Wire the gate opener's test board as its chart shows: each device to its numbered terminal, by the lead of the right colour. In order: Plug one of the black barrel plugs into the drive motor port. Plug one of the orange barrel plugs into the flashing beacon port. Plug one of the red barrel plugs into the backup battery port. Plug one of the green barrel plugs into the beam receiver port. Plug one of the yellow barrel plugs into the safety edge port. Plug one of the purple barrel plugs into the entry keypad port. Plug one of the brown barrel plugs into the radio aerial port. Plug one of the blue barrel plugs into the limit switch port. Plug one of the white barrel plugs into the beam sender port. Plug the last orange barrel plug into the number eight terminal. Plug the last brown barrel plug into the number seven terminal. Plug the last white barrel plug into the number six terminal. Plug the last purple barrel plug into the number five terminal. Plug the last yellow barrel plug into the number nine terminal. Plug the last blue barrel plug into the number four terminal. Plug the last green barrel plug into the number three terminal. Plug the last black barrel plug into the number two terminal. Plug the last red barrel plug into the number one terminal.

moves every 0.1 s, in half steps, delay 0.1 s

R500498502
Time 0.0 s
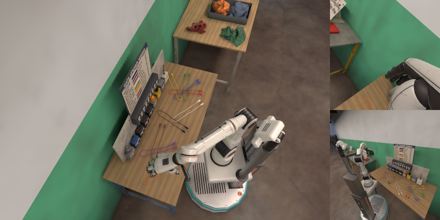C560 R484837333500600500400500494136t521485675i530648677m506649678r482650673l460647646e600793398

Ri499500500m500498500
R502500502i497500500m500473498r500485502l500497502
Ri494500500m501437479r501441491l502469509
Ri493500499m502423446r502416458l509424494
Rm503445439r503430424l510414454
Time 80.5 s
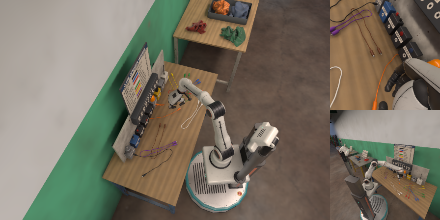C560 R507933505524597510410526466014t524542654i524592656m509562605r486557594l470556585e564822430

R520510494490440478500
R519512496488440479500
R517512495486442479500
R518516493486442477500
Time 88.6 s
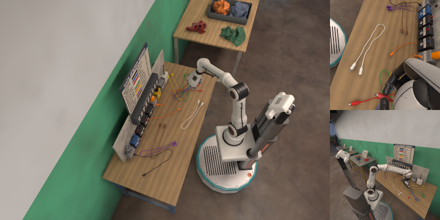C560 R548913549517588545428542445000t524552654i527579657m509564589r486561579l469559572e606813456

R475456501522554545500
R477458502520550543500
R479460502518548540500
R478458500518550542500
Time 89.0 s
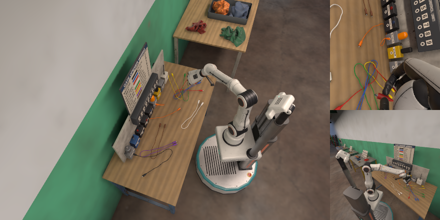C560 R543904550509585553403519486000t524552654i527579657m509564589r486561579l469559572e615809439

R476454499519552549500
R476454497517550548500
R478458496515546546500
R479458492514544544500
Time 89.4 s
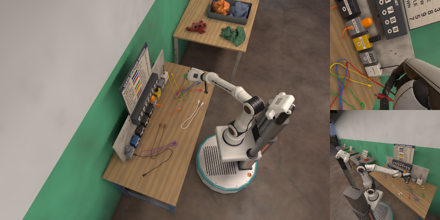C560 R538894551503580560404485525000t524552654i527579657m509564589r486561579l469559572e622810427

R480458490512542543500
R480456490512540543500
R480456490510540543500
R480458488510540543500
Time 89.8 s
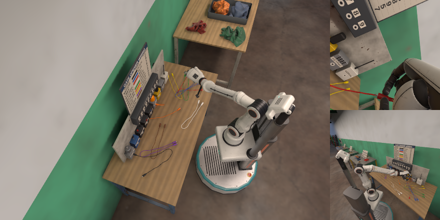C560 R534884550498574567428453551000t524552654i527579657m509564589r486561579l469559572e627810423

R480456488509540545500
R481456484507540544500
R483456482505540544500t503511496
R483454482505542546500
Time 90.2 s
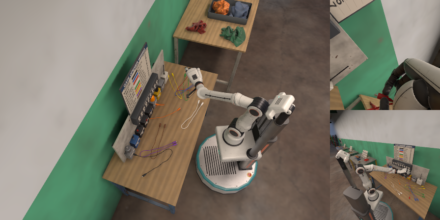C560 R530874547494569572466431564000t524552654i527579657m509564589r486561579l469559572e627810427

R484452480504544550500
R484450476504544550500
R485448473503544547500
R486444471500544551500
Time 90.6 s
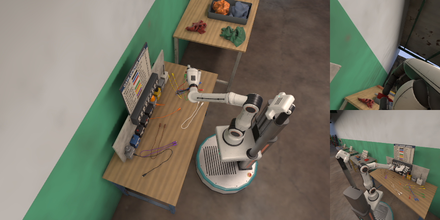C560 R527863543493564576516425564000t525552655i527579657m509564589r486561579l469559572e619809433

R488442469500540551500
R489432463500534551500
R486418456500528551500
R485402454501514545500
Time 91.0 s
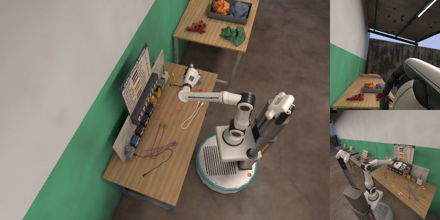C560 R525850535491561579562441553000t525552655i527579657m509564589r486561579l469559572e611809436

R484388450505498536500
R484382448506488532500
R482380449506484530500
R481380451506484530500
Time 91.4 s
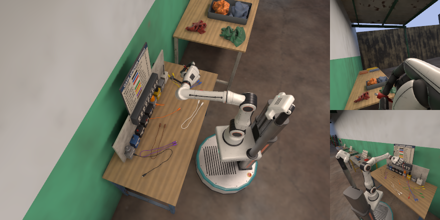C560 R521827524475554580578461550000t525552655i527579657m509564589r486561579l469559572e615809434

R481380451506484532500
R481382451504484531500
R479382451504484531500
R481386451504486529500
